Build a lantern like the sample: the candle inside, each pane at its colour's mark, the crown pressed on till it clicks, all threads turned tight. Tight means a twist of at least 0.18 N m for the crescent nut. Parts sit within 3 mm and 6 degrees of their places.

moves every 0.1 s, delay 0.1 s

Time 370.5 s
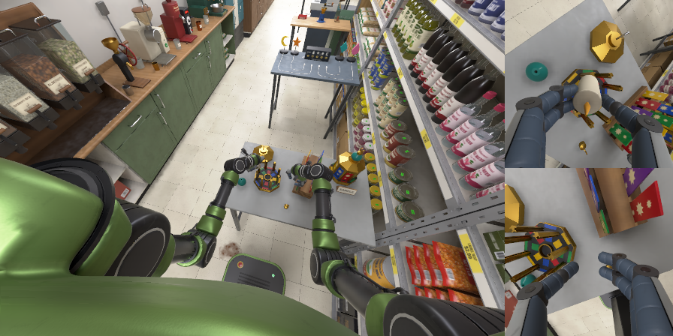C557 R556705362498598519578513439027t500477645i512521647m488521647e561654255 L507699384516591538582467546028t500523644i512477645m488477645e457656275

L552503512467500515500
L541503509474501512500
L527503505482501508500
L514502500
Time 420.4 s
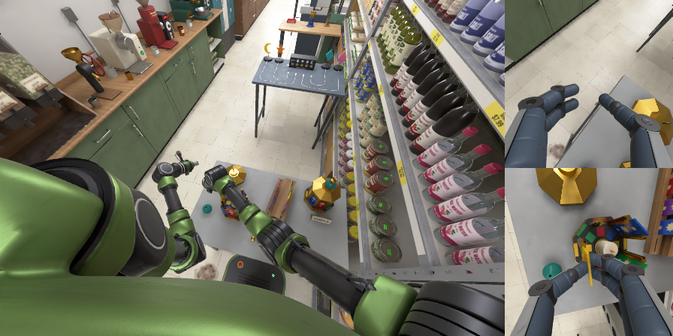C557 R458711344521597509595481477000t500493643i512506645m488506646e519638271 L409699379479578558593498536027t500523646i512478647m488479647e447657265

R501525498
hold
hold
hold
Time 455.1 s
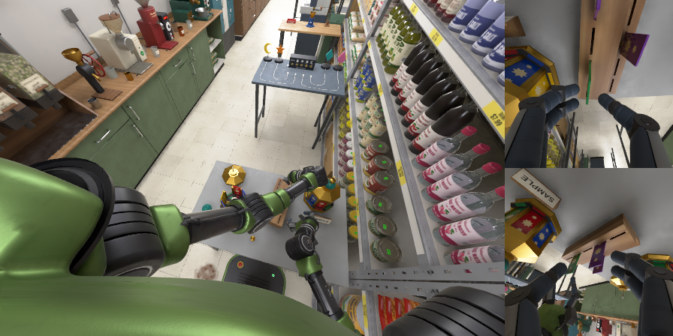C557 R554699308498585552415526454062t500460645i512539647m488539647e572648191 L555712357504598519408497539021t500519646i512481647m488481647e501635292

L499512499501500500500t500494500i500505500m500505500
Lt500495500i500505500m500505500
L499504499t500495500i500505500m500505500
L499501499t500494500i500505500m500505500
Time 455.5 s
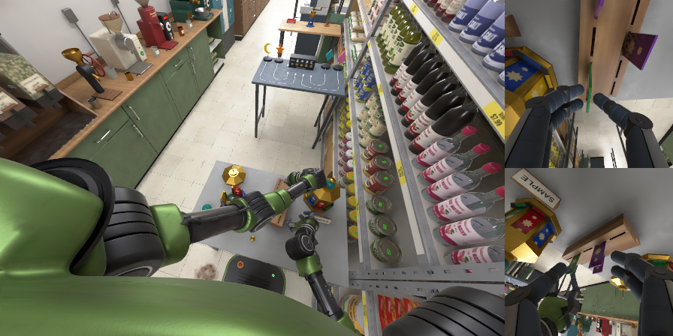C557 R554700308498585552415526454062t500460645i512539647m488539647e572649191 L555715357504598520408496539010t500514646i512486647m488487647e502634292

Lt500495500i500505500m500505500
Lt500494500i500505500m500505500
Lt500495500i500505500m500505500
Lt500499500i500501500m500501500
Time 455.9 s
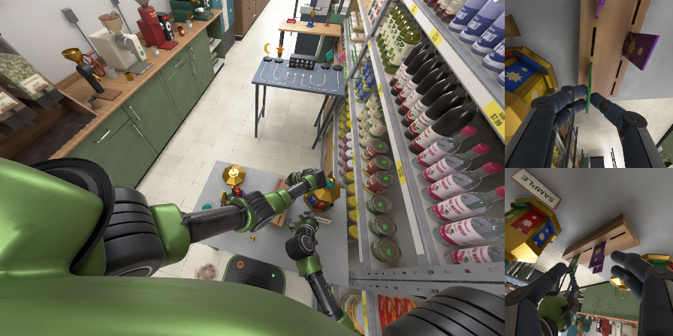C557 R554700308498585552415526454062t500460645i512539647m488539647e572649191 L555715357504598520408496539001t500509647i512491647m488491648e502634293

Lt500483490i500513493m500514493
L498496499t500468477i500526485m500526485
L499491500t500460465i500534477m500534477
L498486500t500462468
L495481500501501499500
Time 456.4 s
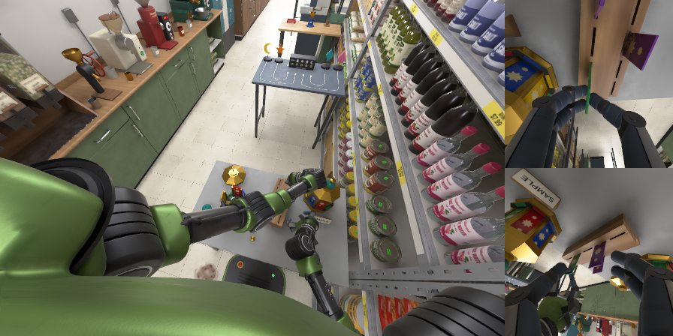C557 R554700308498585552415526454062t500460645i512539647m488539647e572649191 L555714357504598520408496539000t500506644i512492646m488492646e501634292

L485476501503503496500m500534478
L471472503505507493500
L451473505509511489500
L435474506512515487500
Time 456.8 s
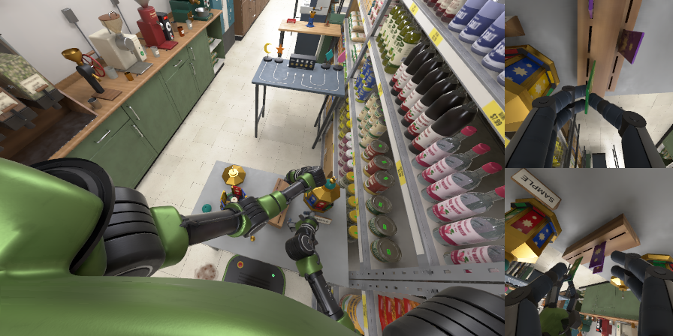C557 R554700308498585552415526454062t500460645i512539647m488539647e572649191 L551707358509597522409499542000t500505644i512492646m488492646e489644286

L423476507513518488500
L417477508513520490500t500464470m500534477
L415477509509521494500
L415478510506521498500
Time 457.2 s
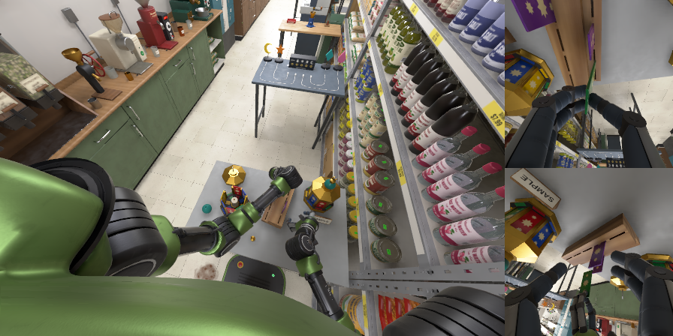C557 R554699308498585552415526454062t500460645i512539647m488539647e572648191 L530700361526591531419504558000t500505644i512492646m488492646e465655272

R499500500 L416478511499521503500
L417479511494520506500
L418479512488520508500
L420479512483520509500
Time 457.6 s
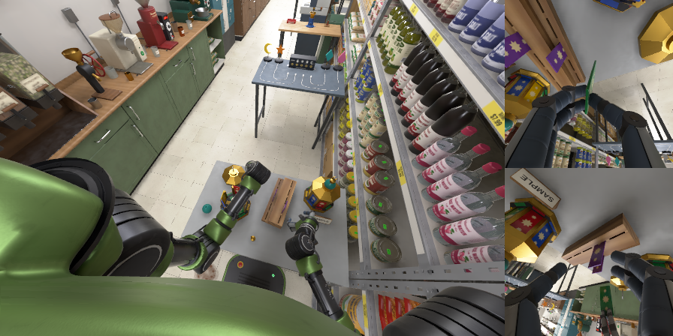C557 R554700308498585552415526454062t500460645i512539647m488539647e572649191 L504694364531592523434504575000t500505644i512492646m488492646e455657265

L432482511483517508500
L447485508485514506500
L466491504490509504500
L482495501494505502500
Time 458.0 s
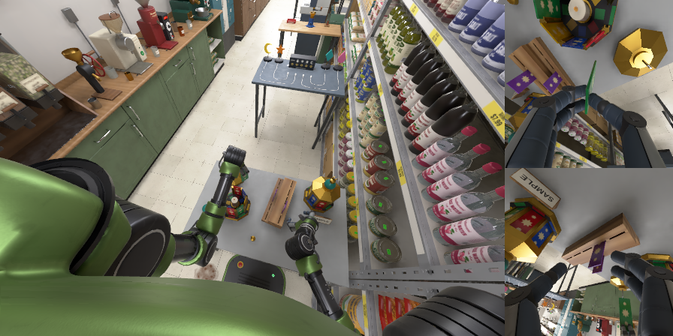C557 R554700308498585552415527454062t500460645i512539647m488539647e572649191 L484689366526596502447513584000t500505644i512492646m488492646e455656272

Lt500464472i500534478
hold
L499499499
hold
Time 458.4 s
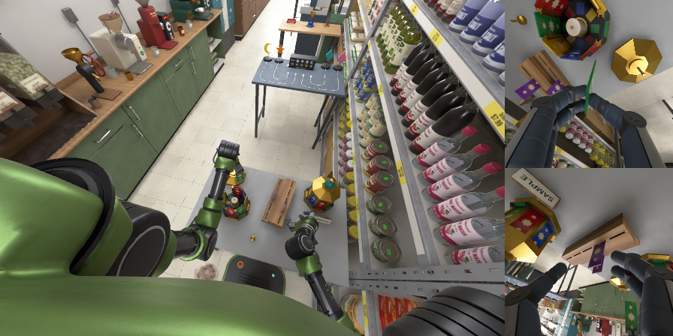C557 R554700308498585552415527454062t500460645i512539647m488539647e572649191 L481688367525597497450516585000t500506644i512492646m488492646e455656273

hold
L494499495
L486500490
L474500481501499500500
L463501474502499501500
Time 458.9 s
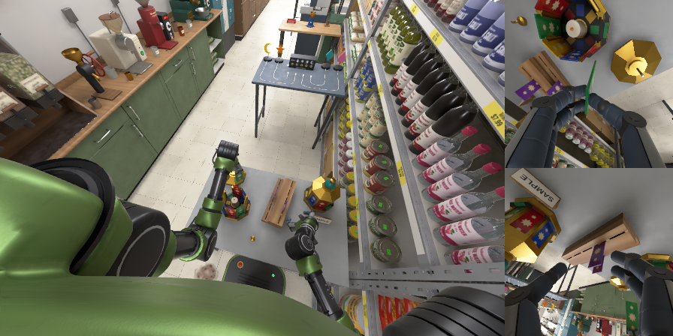C557 R554700308498585552415526454062t500460645i512539647m488539647e572649191 L479688365525597497449516585000t500506644i512492646m488492646e454657270

L460502471
L463503473
L472506480501500500500
L482509487i500534477m500535476
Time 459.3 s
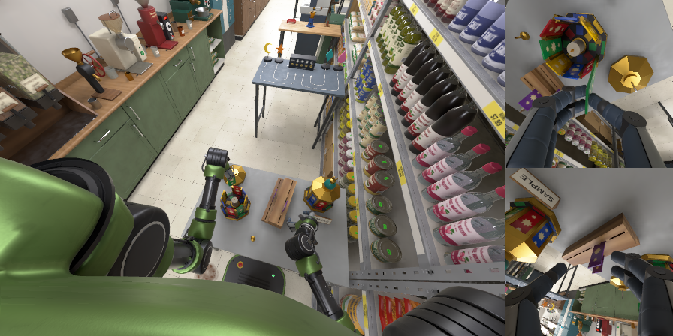C557 R554699308498585552415527454062t500460645i512539647m488539647e573649191 L467689357525597499449514585000t500506644i512492646m488492646e451658260

L491512493
L496513496
L498514498
L499513498
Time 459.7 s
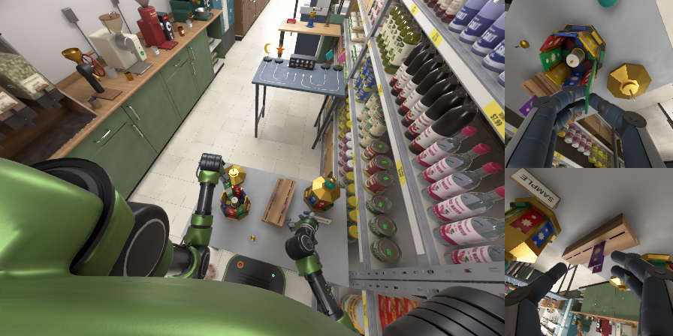C557 R554700308498585552415527454062t500460645i512539647m488539647e572649191 L464693355525597499449514585000t500506644i512492646m488492646e451658257

L499511499
L500508499
hold
L500503499
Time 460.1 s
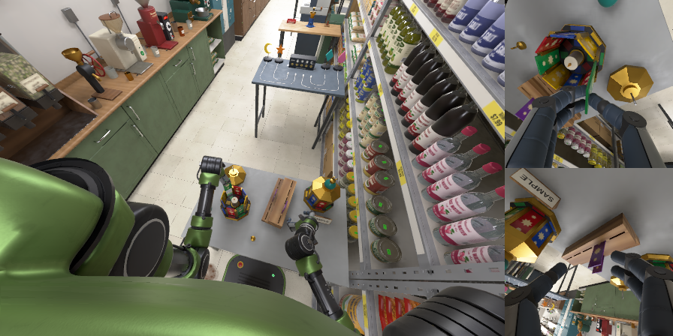C557 R554700308498585552415527454062t500460645i512539647m488539647e572649191 L464696355525597499449514585000t500506644i512492646m488492646e451658256

hold
hold
Lt500465473
hold
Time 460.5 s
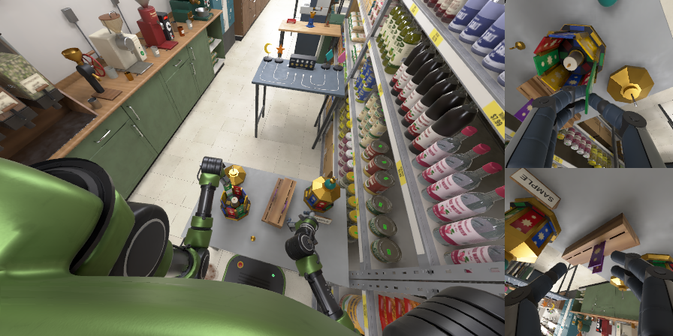C557 R554700308498585552415527454062t500460645i512539647m488539647e572649191 L464697355525597499449514585000t500506644i512492646m488492646e450658256

hold
hold
L500499499
L501499499
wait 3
L500506499
L500515499
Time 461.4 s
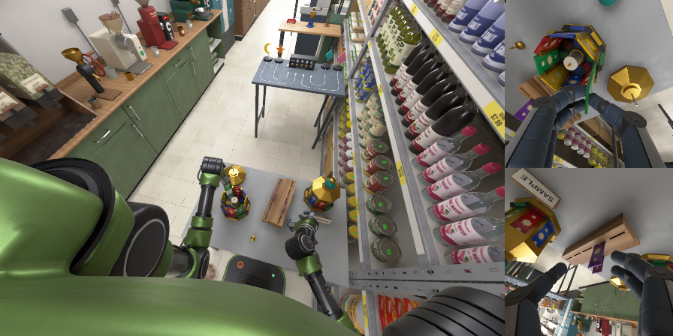C557 R554700308498585552415527454062t500460645i512539647m488539647e572649191 L464697355525597499449514585000t500506644i512492646m488492646e450658256

L500530499
L499541499
L499547499t500465474i500535477m500536475
L499546498
